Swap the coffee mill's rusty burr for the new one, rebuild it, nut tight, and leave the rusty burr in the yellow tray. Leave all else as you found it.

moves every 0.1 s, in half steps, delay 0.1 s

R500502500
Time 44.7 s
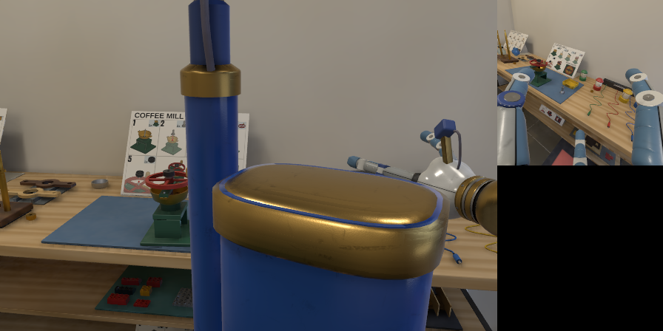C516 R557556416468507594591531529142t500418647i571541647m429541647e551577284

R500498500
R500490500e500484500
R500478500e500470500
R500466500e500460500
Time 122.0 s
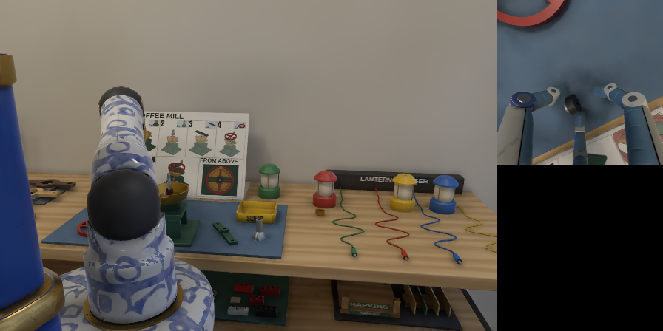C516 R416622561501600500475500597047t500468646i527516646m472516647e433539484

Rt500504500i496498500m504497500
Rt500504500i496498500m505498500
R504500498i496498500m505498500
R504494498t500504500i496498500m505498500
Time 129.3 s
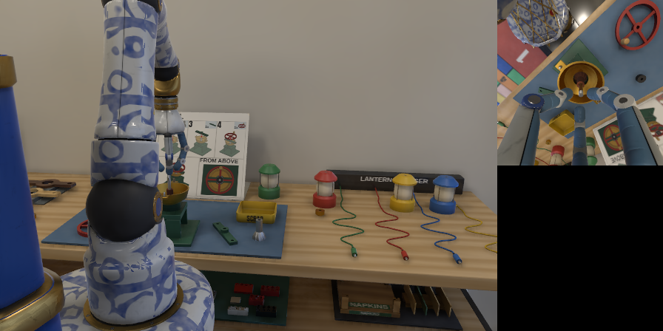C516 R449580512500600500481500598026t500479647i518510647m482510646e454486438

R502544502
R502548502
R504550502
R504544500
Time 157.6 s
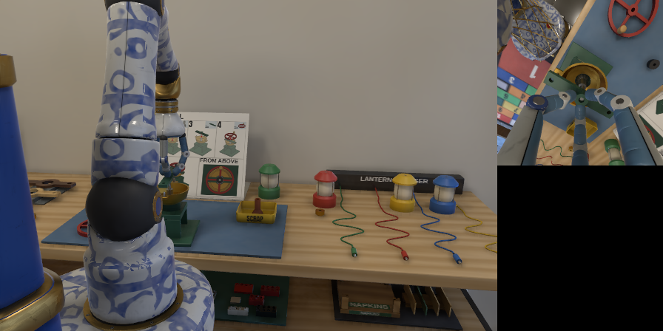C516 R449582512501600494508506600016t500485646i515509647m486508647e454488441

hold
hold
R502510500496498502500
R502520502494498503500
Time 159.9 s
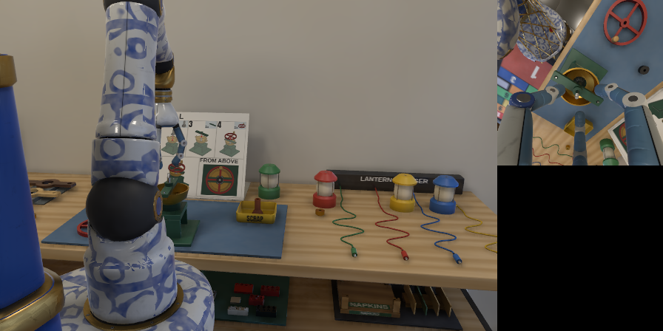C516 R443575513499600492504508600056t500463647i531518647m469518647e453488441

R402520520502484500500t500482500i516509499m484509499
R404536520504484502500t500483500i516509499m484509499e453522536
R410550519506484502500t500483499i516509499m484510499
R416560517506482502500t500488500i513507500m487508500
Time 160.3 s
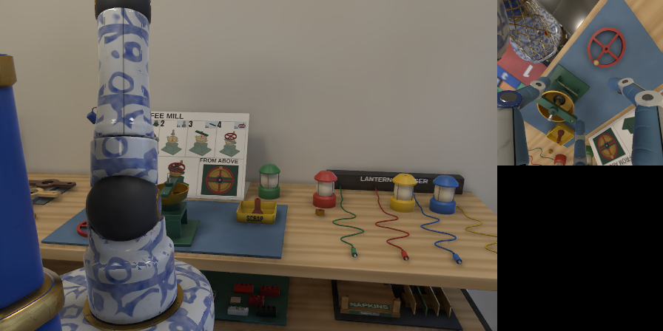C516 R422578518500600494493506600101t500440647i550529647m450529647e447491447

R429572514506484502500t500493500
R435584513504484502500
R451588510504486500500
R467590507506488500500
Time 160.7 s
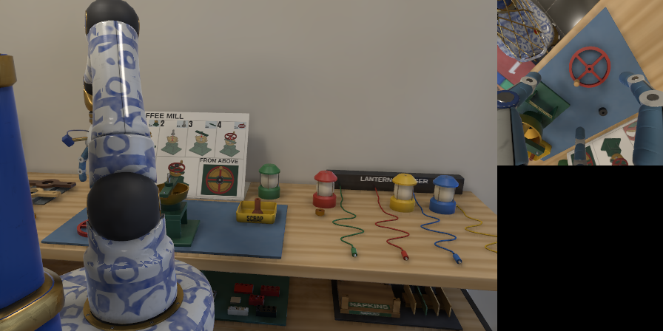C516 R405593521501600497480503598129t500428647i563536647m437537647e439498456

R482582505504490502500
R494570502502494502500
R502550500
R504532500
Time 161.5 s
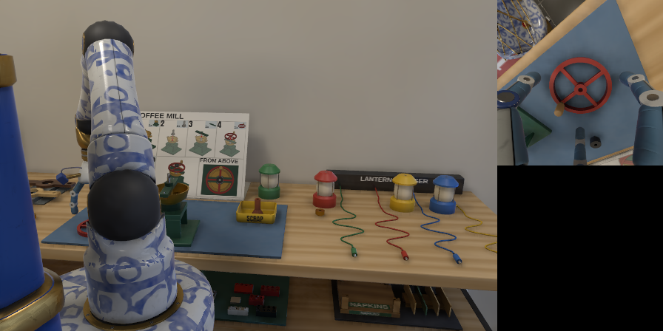C516 R399614522500600499473501596129t500427647i563536647m437537647e435506464

hold
R502514500502498500500
R502526500
R502534500
R504534500
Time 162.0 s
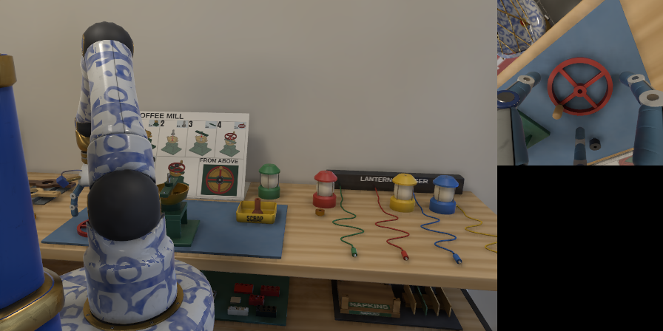C516 R399617522501600500472500596129t500427647i563536647m437537647e434507465

R504526500
R502520498
hold
hold
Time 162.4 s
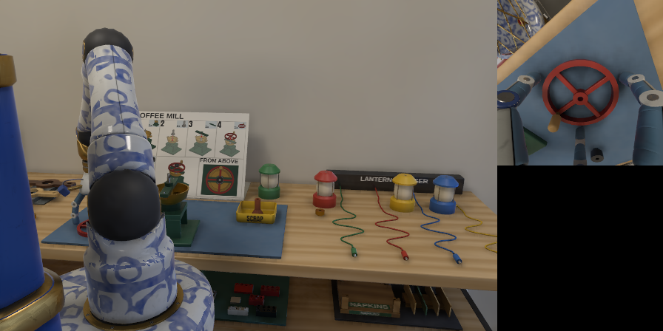C516 R399622522501600500472500596129t500427647i563536647m437537647e433509467

hold
R504502502
Rt500503500i498499500m502499500
Rt500505500i496498500m504498500
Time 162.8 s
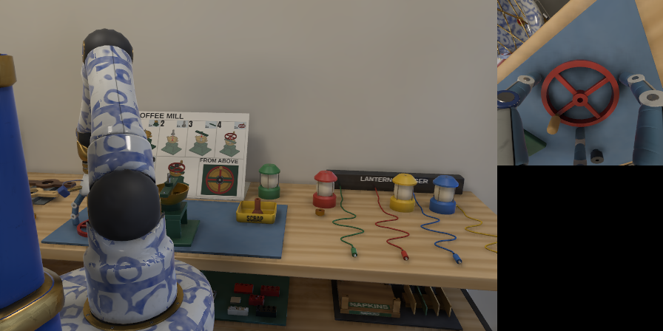C516 R399622522501600500472500596129t500428647i563536647m437537647e433509467

Ri496498500m504498500
Rt500503500i496498500m504498500
Ri496498500m504498500
Rt500502500i496498500m504497500
Rt500497500i496498500m504497500
Ri501500500m500499500
Rt500507501i491495501m509495501
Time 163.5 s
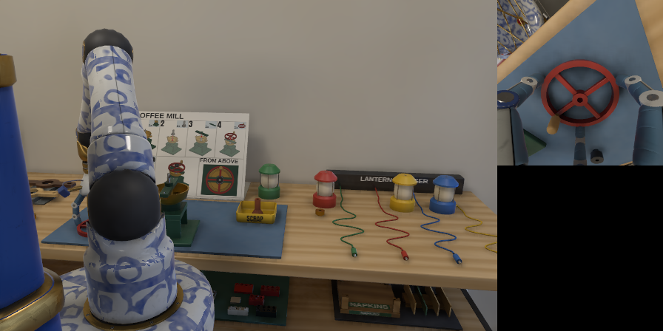C516 R399622522501600500472500596116t500432647i557533646m444533647e433509467

Rt500516501i481489501m518490501
Rt500521500i473485499m526485499
hold
Ri474485499
Rm525485499
R504500500
R504490500
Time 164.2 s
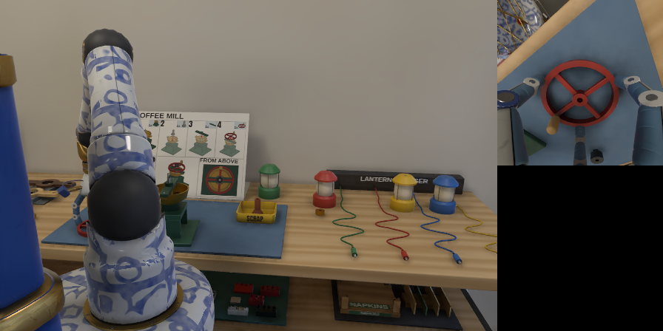C516 R399623522501600500472500596112t500435647i555532647m445532647e433509467

R502478500
R504460500
R508442499
R516424497
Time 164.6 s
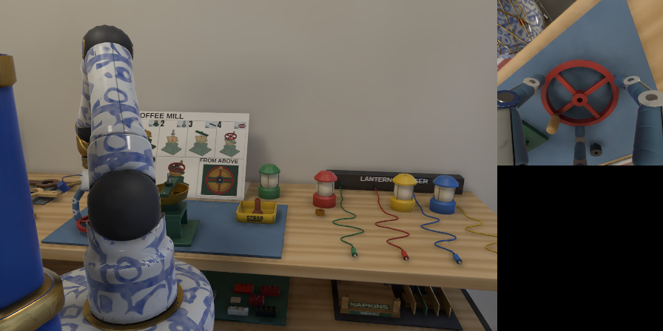C516 R399618522501600500472500596112t500434647i555532647m445532647e434507465

R526412496
R541410495
R551412492
R561418491498502500500
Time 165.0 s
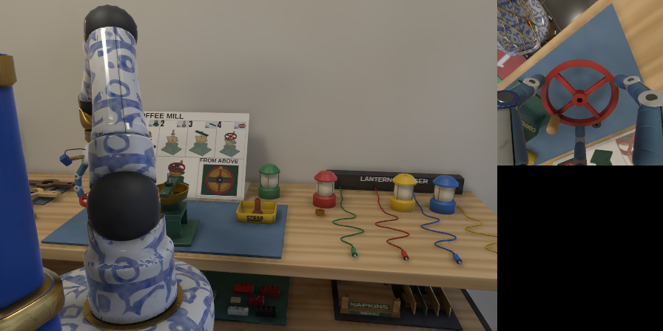C516 R404599521500600501472500596112t500434647i555532647m445532647e439498457

R569422490
R577432488
R584438485
R591446485
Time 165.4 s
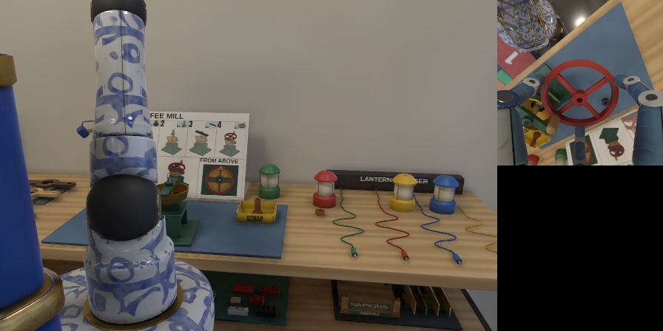C516 R418582518500600500473500596112t500434647i555532647m445531647e446491447

R593456486
R598472484
R594488484
R573510488
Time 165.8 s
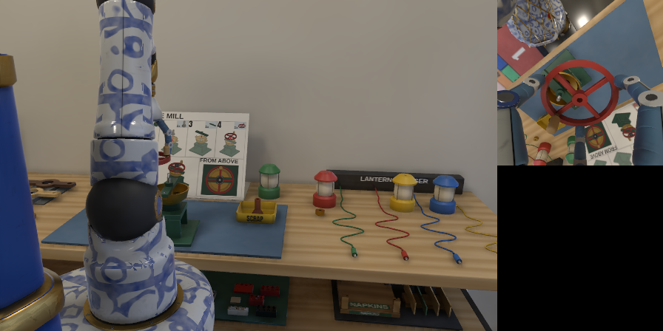C516 R438572514500600500473500596112t500434647i555532647m445531647e452486438

R551528492
R526530496
R510524499t500519501i474486499m526486499
R502514500
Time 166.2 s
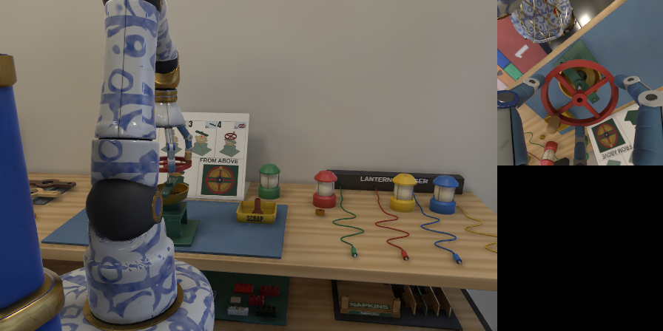C516 R449576512500600499473501596112t500434647i555532647m445531647e455486437

R502506500500502500500
hold
hold
hold
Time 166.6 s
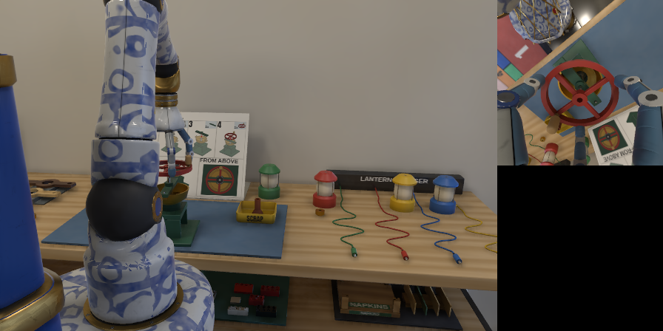C516 R449578512500600499474501596112t500434647i555532647m445532647e455486437

R504504502
R504506502
R502508502
R502508502
R504508502
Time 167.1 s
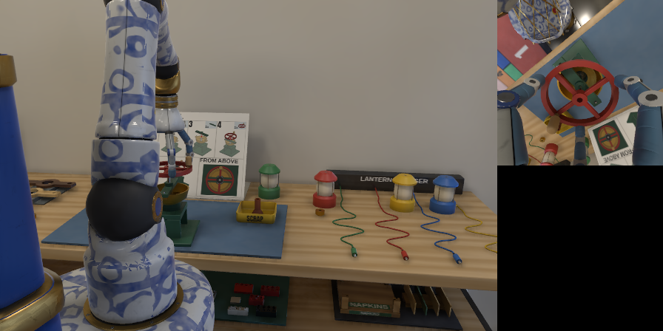C516 R449579512500600499474501596112t500434647i555532647m445532647e455486438

R504508500
R504508498
R502508500
R502508500
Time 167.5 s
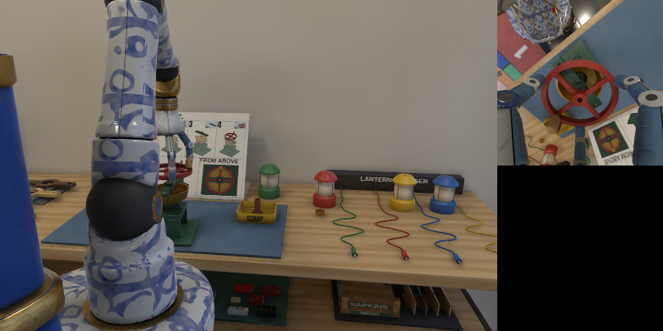C516 R449580512500600500474501596112t500434647i555532647m445532647e455486438

R504506500
R504504500
hold
hold
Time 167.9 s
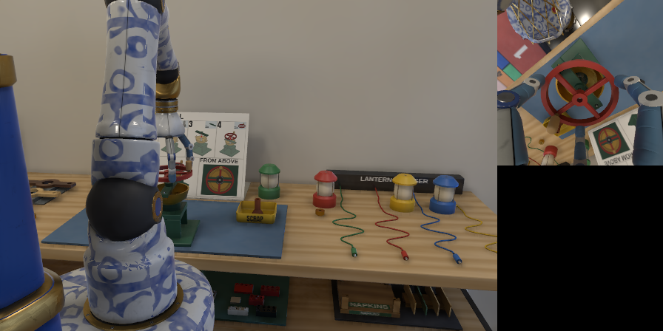C516 R449582512500600499474501596112t500434647i555532647m445532647e455487439

hold
R504504500
R502508500502500498500
R502508500
R504506500500500500500
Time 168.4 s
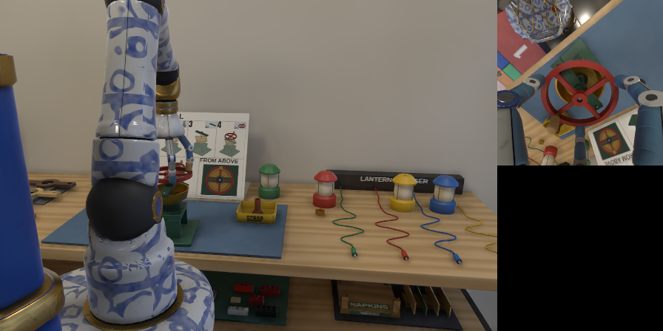C516 R449583512501600500474500596112t500434647i555532647m445532647e455487439

R506504502
R504502504
R500502500i474487499m526487499
R500502498
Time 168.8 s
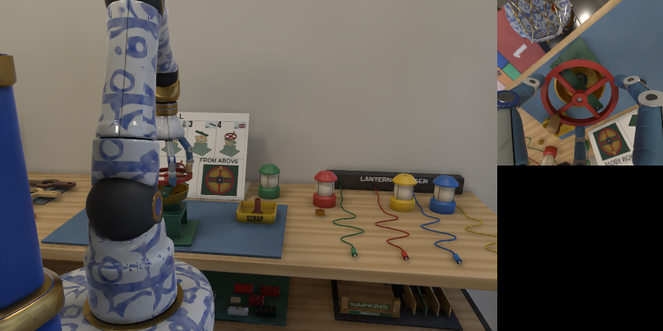C516 R449583513501600500474500596112t500434647i555532647m445532647e455487439

R504502498
R508502499
R506502500
R502504502
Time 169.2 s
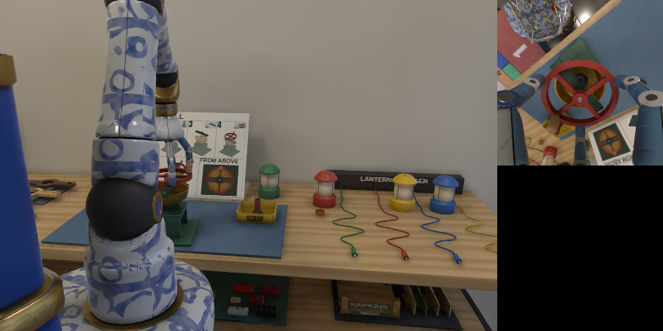C516 R449584512501600500474500596112t500434647i555532647m446532647e455487439

hold
hold
hold
R504506500
R504510500
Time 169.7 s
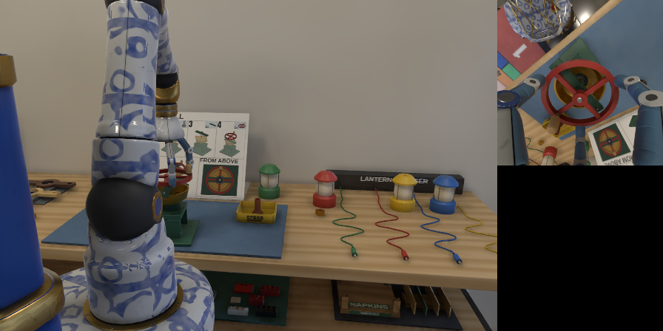C516 R449584512501600500474500596112t500435647i555532647m446532647e455487439

R504512500
R504508500i473487499m525485499
R504504500
hold
